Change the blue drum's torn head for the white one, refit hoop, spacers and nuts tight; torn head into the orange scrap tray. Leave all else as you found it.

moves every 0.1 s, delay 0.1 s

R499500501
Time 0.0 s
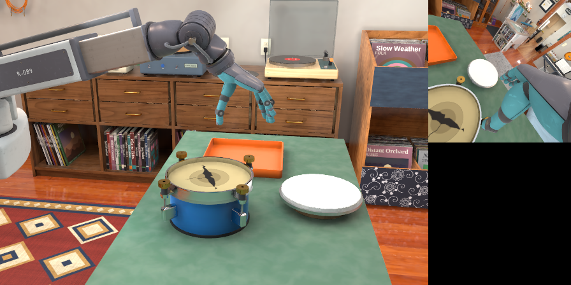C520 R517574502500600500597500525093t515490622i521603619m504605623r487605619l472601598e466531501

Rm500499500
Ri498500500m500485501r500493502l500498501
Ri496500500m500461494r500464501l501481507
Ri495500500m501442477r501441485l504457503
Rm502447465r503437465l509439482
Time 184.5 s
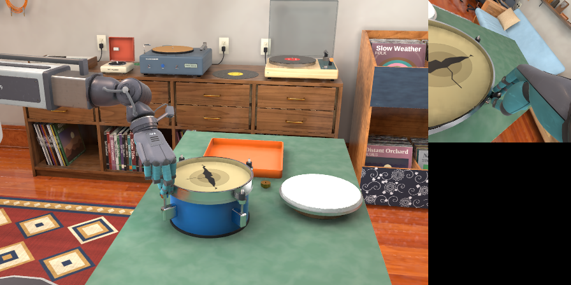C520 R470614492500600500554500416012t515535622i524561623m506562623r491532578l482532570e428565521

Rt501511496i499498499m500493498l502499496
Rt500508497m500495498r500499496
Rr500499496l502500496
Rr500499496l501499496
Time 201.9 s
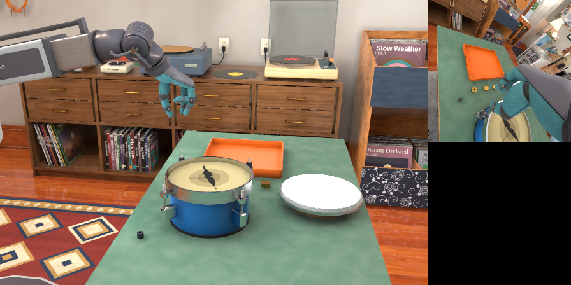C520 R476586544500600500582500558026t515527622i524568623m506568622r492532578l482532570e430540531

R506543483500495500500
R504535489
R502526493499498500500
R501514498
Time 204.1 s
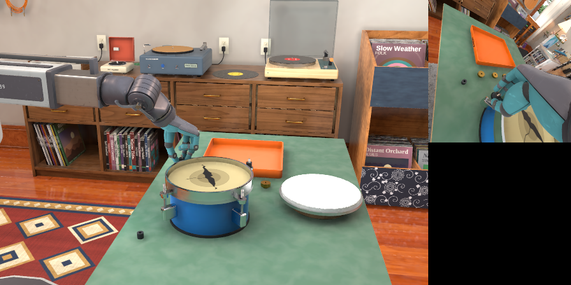C520 R478614537500600499578500563016t515532622i524563623m506562622r492532578l482532570e434565523

Rt500503500i500498500m500496500
Ri500497500
Rt500504501
Ri500497499
Rt500502499i499500500
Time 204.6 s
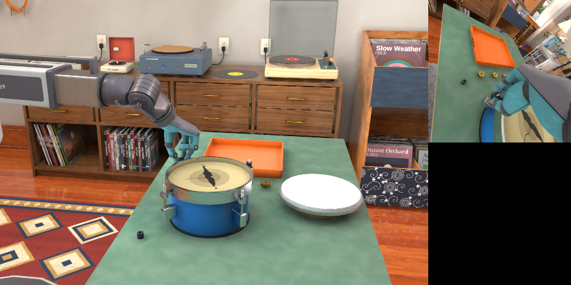C520 R478614537500600499578500563011t515534622i524561623m506559623r491532578l482532570e434565523

Rt500506497i499499500m500497499r501499496l501500498
Rt500507497i499498500l502499496
Rr500499496
Ri500497499m500496498r500499496l502499496
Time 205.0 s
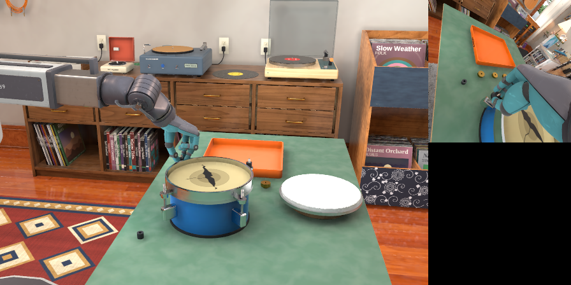C520 R478614537500600499578500563009t516536621i523561623m506559623r492531576l482532568e434565523

Rt500507498i500496499m500495498r500499496l501499496
Rr500499496l501499496
Rr500499496l501499496
R501498500t500508497r500499496l501500497
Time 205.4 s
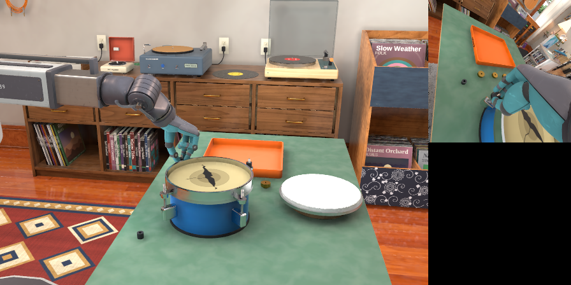C520 R478614537500600499578500563008t515536622i524560622m506558622r492530572l483530563e434565523

R501494500r500499496
R500490500i499496499m500495498r500499496l500501498
R500489500r500499496
R500488500r500500496l500501498
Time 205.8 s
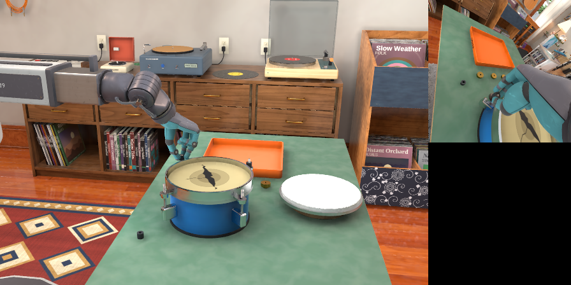C520 R478611537500600499578500563008t516537621i524560622m506558622r492529569l484530560e434562523

R500488500t500508497r500500496
R500485502
R500483506t500509497m500494498r500500497
R497483521
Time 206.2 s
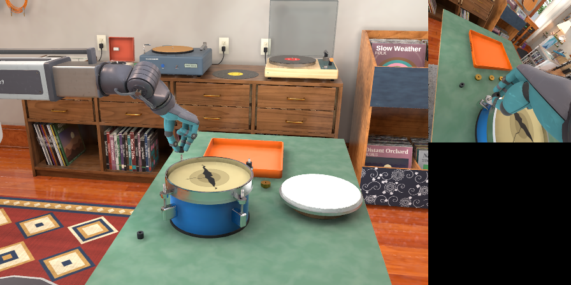C520 R477605537500600499578500563008t516537621i523560622m506558622r492529565l483531557e434557524

R494490536i499495499
R491505547
R491522552501500500500t500510496m499494497l501500500
R491536550
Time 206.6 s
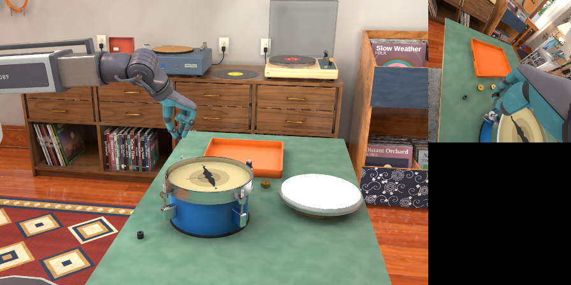C520 R475601551500600499578500563008t516537622i523560622m507558623r492529564l483531557e431554535

R492545544
R493550538
R494550533
R495546524
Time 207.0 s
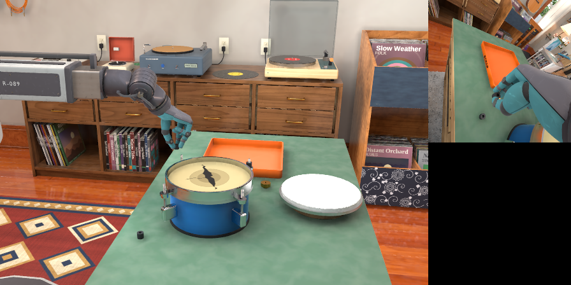C520 R472618570500600500578500563007t516537621i523559622m506558622r492528564l483531556e427568551

R497540516
R499530508
R500521503
R500514500
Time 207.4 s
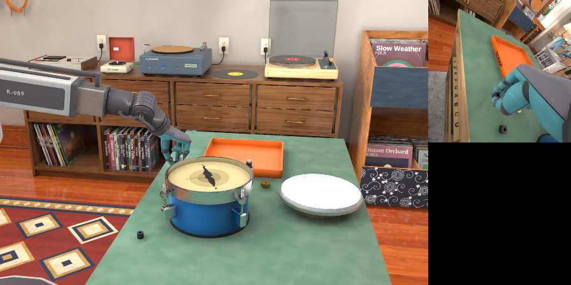C520 R470635578500600500578500563007t516537621i523559622m506558622r492528564l483531556e426582557

R500510500
R500507500500500501500
R500505500
R500504500
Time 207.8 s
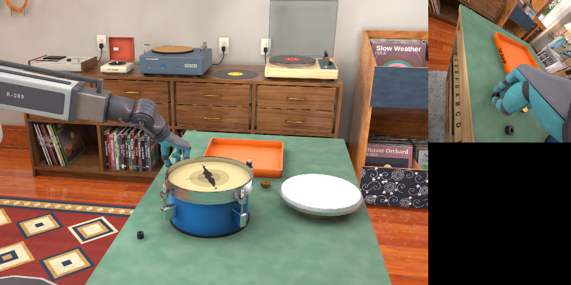C520 R470639578500600500578500563007t516537621i523559622m506558622r492528564l483531556e426586557

Rt500508497i500497499m500496498
Rt500503499i500499500m500499500r500500499
Rt500499500i499500500m500501500r500500501
Ri500501500r499500500
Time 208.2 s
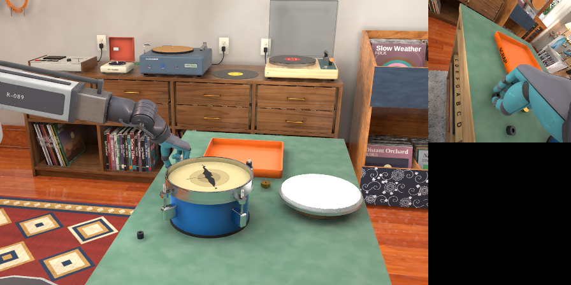C520 R470640578500600500578500563008t516536621i524560622m506558622r492528564l483531556e426586557

Rt500499500r500500499
Rt500499500i500501500m500501500r500500499
Rt500497500i500503501m500503500
Rt500492500i500508500m500509500r500500503l500499503
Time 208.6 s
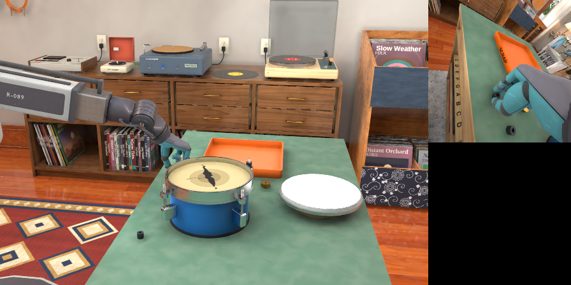C520 R470640578500600500578500563011t516535622i524561623m506559623r493528564l483531556e426586557

Rt500491500i500508500m500510500r499499505l499500508
Ri500506500r499501509l499500507
Rr499501506l499502510
Rr500501504
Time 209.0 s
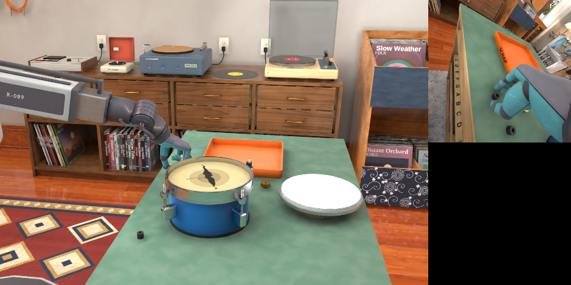C520 R470640578500600500578500563028t515526622i523569624m506569623r492528570l482530562e426586557

Rr500501503
Rr500501503l501501503
hold
Rr500501502l500501502
hold
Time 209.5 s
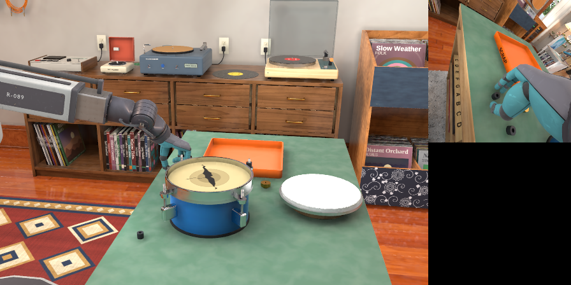C520 R470640578500600500578500563030t515525622i523570623m506570623r492530577l482532570e426586557

hold
R501492500r499501500
R502482499500501500500t500501500i500498500m500499500
R506473494500506500500t500502500l501500500
R512467489500511500500t500507498i500496499m500497499r500499498l501499498
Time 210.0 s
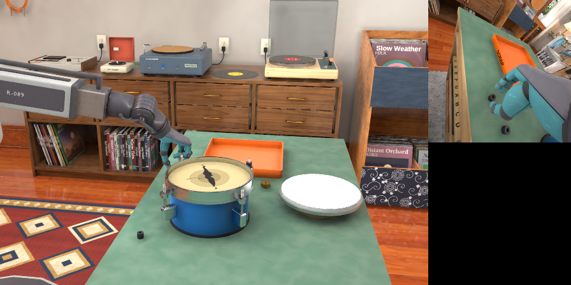C520 R470635578500600500579500562029t515525622i523569623m506570623r491531578l481533570e426583557

R521462481500517500500t500501500i500499500m500499500r501500500l501500500
R528460475500523500500t500503500i500498500m500499500r500500499
R533462470500526500500t500498501i500501500r500500501
R536465468499528500500t500502500i500499500m500499500
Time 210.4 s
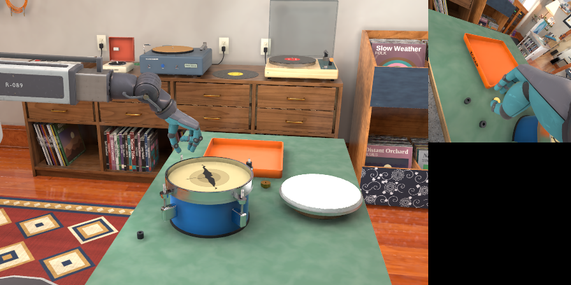C520 R480617569499600501593500538024t515529621i523567623m506568622r492531578l482532570e430570555

R538469466499529500500t500498500i500502500m501500500l500500501
R539472465499530500500i500501500
R541476463499531500500
R543481462499530499500
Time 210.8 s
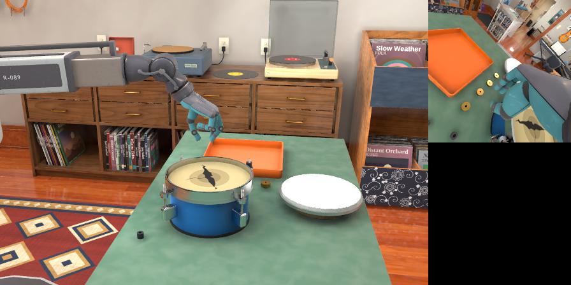C520 R496604555499600501600501495025t515527621i523568623m507568622r491531578l482532570e441558552

R544488461499529499500
R544494460499527500500
R541502464499523500500
R535510469499519500500
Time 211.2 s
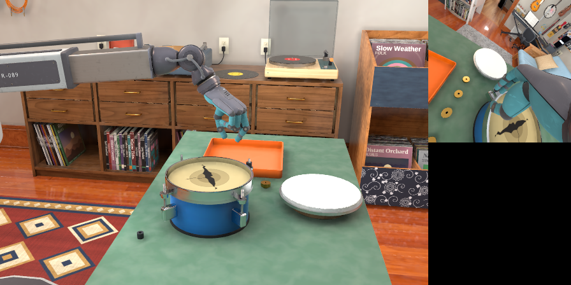C520 R514598538499600501590501456026t515527621i523568623m507568622r491531578l481532570e460552548

R525515478499514500500
R515517486499510500500
R506512494
hold
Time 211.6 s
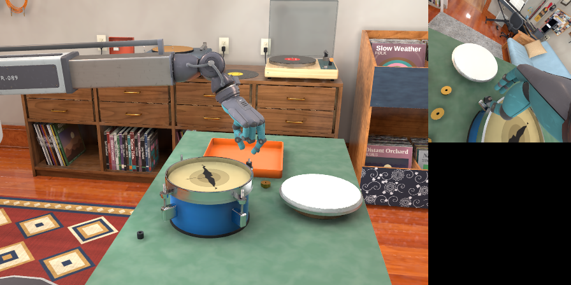C520 R523604530499600501580501440026t515527621i523568623m507568622r491531578l481532570e474556545

R500502500
hold
hold
R500506501
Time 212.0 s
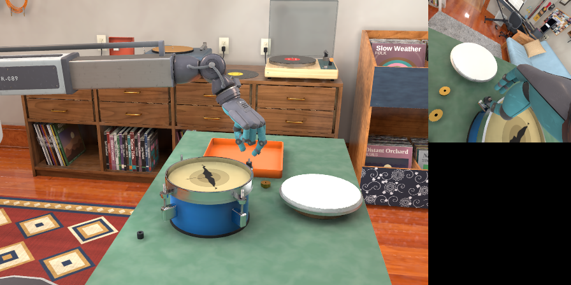C520 R523604530500600500580500440026t515527621i523568623m507568622r491531578l481532570e474557545

R500512501
R500518501
R500521501
R500518501
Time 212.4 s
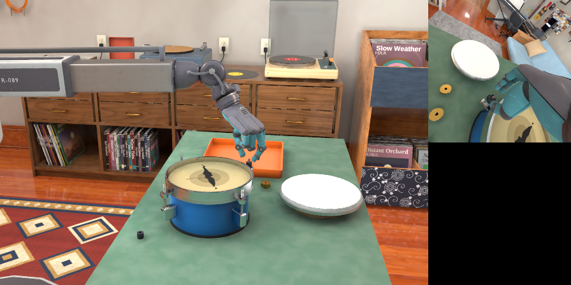C520 R523609530500600500580501440026t515527621i523568623m507568622r491531578l481532570e474560545

R500513500
R500508500
hold
hold
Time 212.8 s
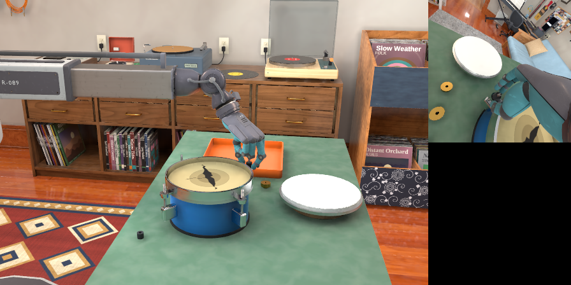C520 R523614530500600500580500440026t515527621i523568623m507568622r491531578l481532570e474565545

Rt500502500i500498500m499497500
Rt500506500i500494500m499494500
Rt500509500i500491499m500491500
Rt500502500i500499500m500499500r500500499
Rt500506498i500498499m500498499r500499497l501500498
Rt500500501m500499500r500500499l501500500
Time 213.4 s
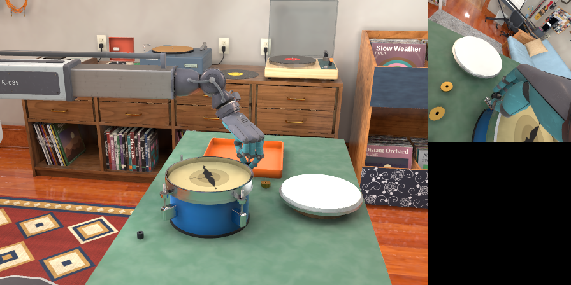C520 R523614530500600500580500440013t515533621i524561622m506561623r491531578l481532570e474565545

Rt500502501i500498500m500496501
Rt500501501i500500501m500497501
Rt500503500
Rt500501500i500498500
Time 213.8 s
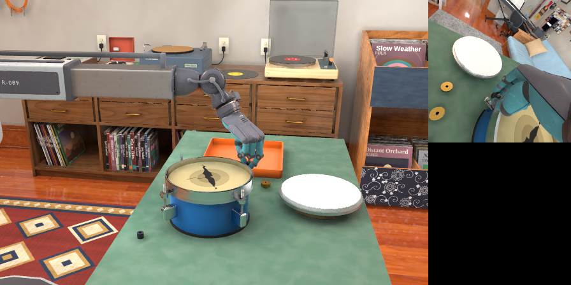C520 R523614530500600500580500440011t515534622i524561623m506559623r491531578l482532570e474565545

Rt500503499i500499500m500497499
Rt500507497i500498499m500495498r500499497l501500498
Rt500506498i500499500m500496499r500499496l501499497
Rm500496499r500499496l501499496
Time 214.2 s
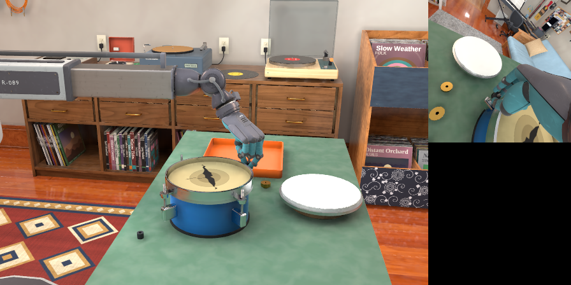C520 R523614530500600500580500440009t515535622i524560622m506559623r491531578l482532570e474565545

Rt500507498i499498500m500495498r500499496l501499496
Rt500508498r500499496l501499496
Rt501509497i499497499r500499496l502500496
R500500500m499494498r500499496l502500496
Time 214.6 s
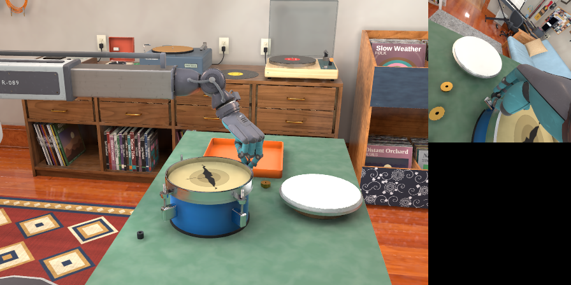C520 R523614530500600500580500440008t515536622i523560622m507558623r492530572l483530564e474565545

R500497500r500499496l501500497
R501492500r500499496l500500497
R501489500m500495498r500499496
R500488500
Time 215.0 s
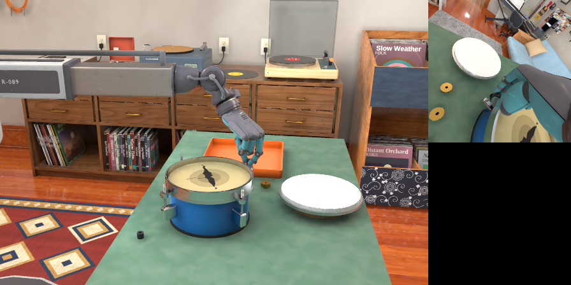C520 R523611530500600500580500440008t516536622i523559622m506558623r492528568l483530559e474563545

R500488500t500509497r500500497l500501498
R500487501t500508498r500500497
R499486503
R492489510t499508497r500501498l501500500
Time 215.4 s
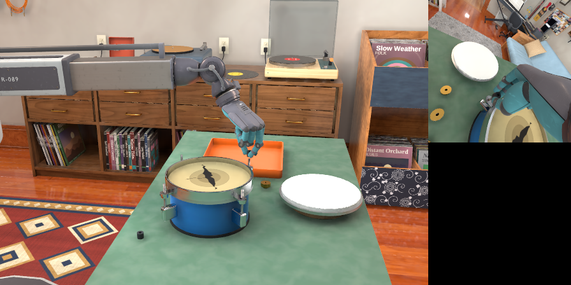C520 R523605530500600500580500440008t516536622i523560622m506558623r492528566l483531557e474558545

R484494521
R476500532
R470506540
R466510544
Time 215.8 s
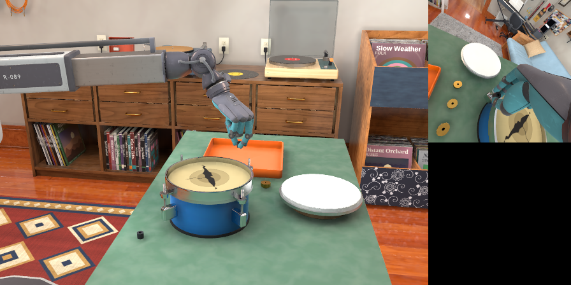C520 R515603541500600500580500440008t515536622i523560622m506558623r492529565l483531557e467555553

R465513546
R466515546t500509497m500494497r499500498
R466517545t500510496i500496499m500493496
R466519544t500511496m499492496
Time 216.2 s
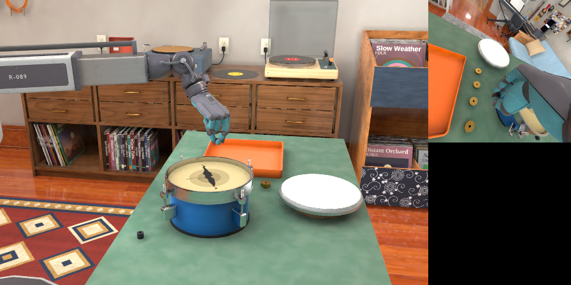C520 R500608560500600500580500440008t515536622i523560622m506558623r492529565l483531557e453560569

R467520544500500500500r500500498
R468522544
R468525543t500509497i499497500m500494498
R470528540500500501500t500510496i499496499
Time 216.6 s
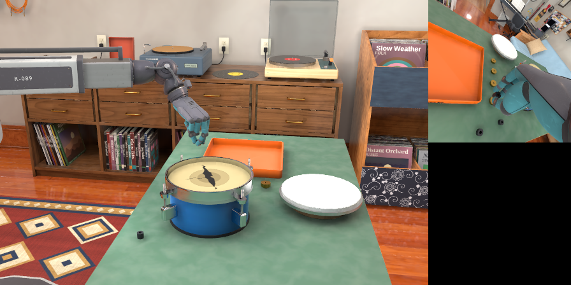C520 R486617579501600500580499440006t515537622i524560622m505557623r492529564l483531557e438567585

R472532536m500494497
R478534529i499495499m500493497
R486533519
R493528510
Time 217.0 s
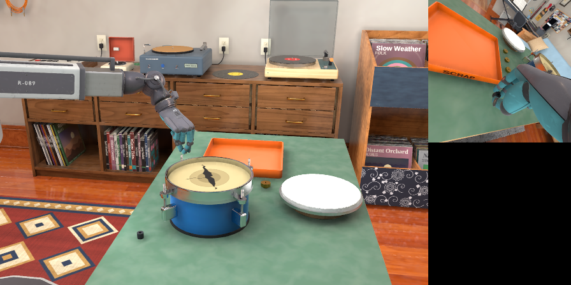C520 R475630594501600499580499440006t516537621i524560622m506557623r492529564l483531557e428577597

R497522503t499508497i499496499m500494497
R500516500t499507498i499497499m500495498
R501511500t499506498
R500508500
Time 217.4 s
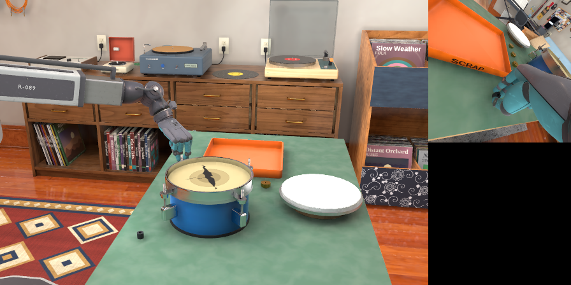C520 R474638595500600500580500440007t515537622i524560622m506557623r492529564l483531557e426585599

R500506499m500496498
R500505499
R501504500
Rt500504499i500499500m500498499r500500499l500500501
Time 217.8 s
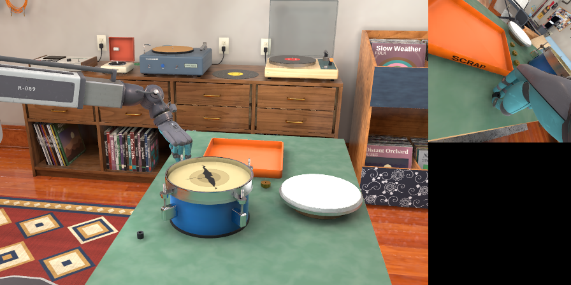C520 R474640595500600500580500440007t515536622i523560622m506557623r492529564l483531557e426587599

Rt501500500i500501500m500500501r500500501l501500500
Rt500499500m500501500r499500500l501500500
Rm500501500r500500499l501500500
Rt499499499i500501500m500501499r500500499l499500500
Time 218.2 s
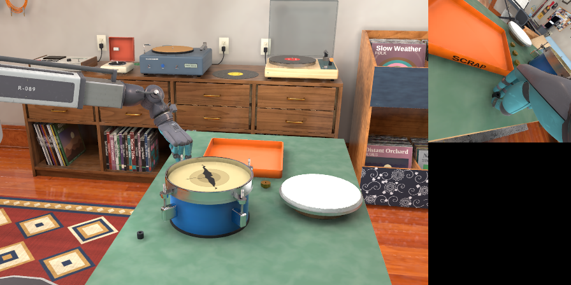C520 R474641595500600500580500440010t516535622i524561623m506558623r492528565l483531556e427587599

Rt500499500m500502500l499500500
Rt500495500i500505501m500506500r500500501l500500501
Rt500492500i500508500m500511500r499501505l501500505
Rt500492500i500508500m500510500l500500509
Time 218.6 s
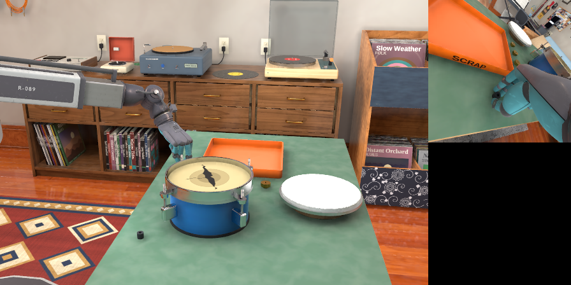C520 R474641595500600500580500440016t515532622i524564623m506562623r492528565l482531557e427587599

Ri500505500r500501504l500501510
Rr500502508
Rr500502507
Rt500499500
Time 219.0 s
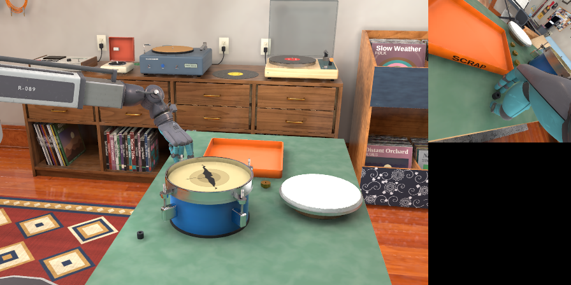C520 R474641595500600500580500440029t515526622i524570623m506570623r492530574l482531566e427587599

Rl500501502
Rl500501504
R500501499
Rl500500502
R500500500l500500501
hold
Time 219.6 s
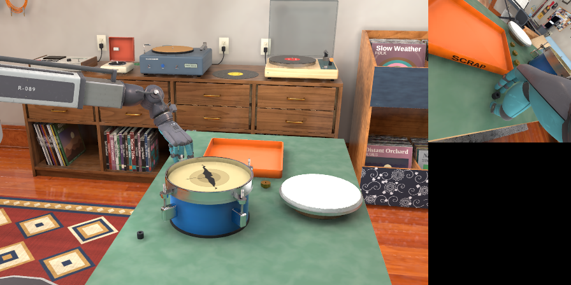C520 R474640595500600500580500440030t515525622i524570623m506570623r492532578l482532570e427587599

hold
hold
R500496500
R500490500
R500484499
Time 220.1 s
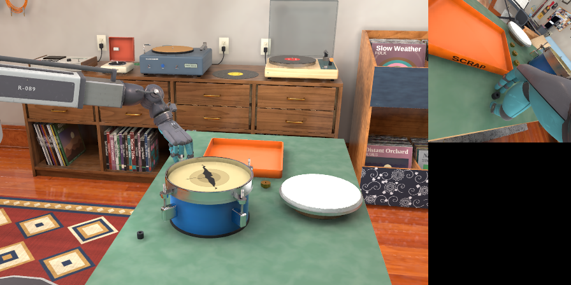C520 R474639595500600500580500440030t515525622i524570623m506570623r492532578l482532570e426586599

R501481499
R501483500
R500488500
R500494500
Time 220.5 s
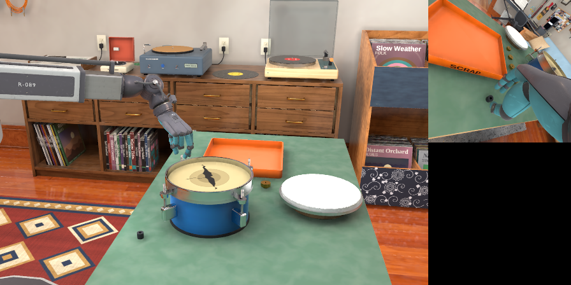C520 R474632595500600500580500440030t515525622i524570623m506570623r492532578l482532570e426580599

hold
hold
hold
Rt500496501i500505500m500502500r500500501
Rt500486503i500516500m500511502r499504514l500501505
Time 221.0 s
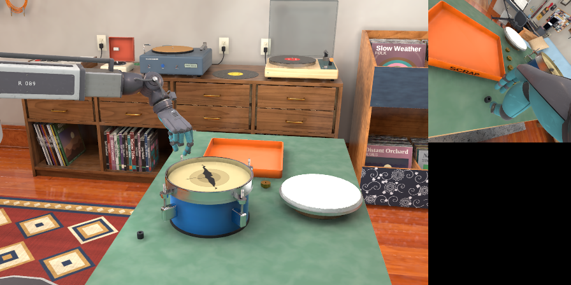C520 R474630595500600500580500440030t515525622i524570623m506570623r492532578l482532570e426578599

Rt500474502i498527498m499523502r497519534l496512524
Rt500470499i498528496m498530500r495550542l492539534
Rt500477498i498519496m498525498r496563530l489560525
Rr499552511l491554509
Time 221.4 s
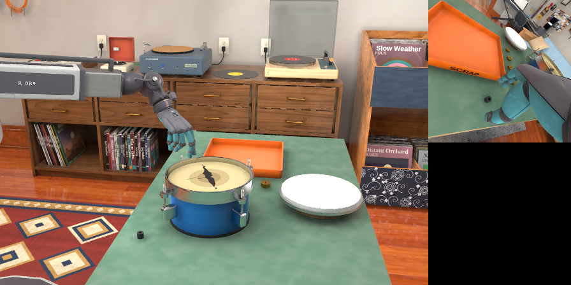C520 R474630595500600500580500440083t515498624i522598621m505596625r488560618l476552600e426578599

Rt500495499r500532498l498532497
Rr501514496l501514495
R501500500l501508496
R501496500
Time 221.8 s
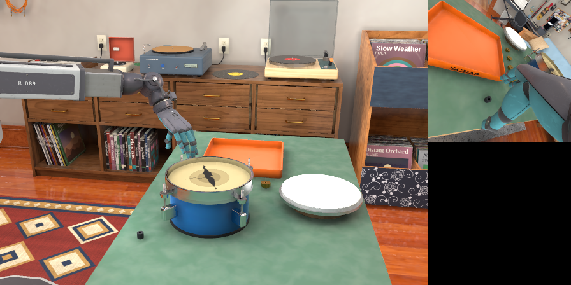C520 R474630595500600500580500440093t515490622i522603619m504605623r487604620l472597601e426578599

R500491499
R500490499
R500491500
R501495500
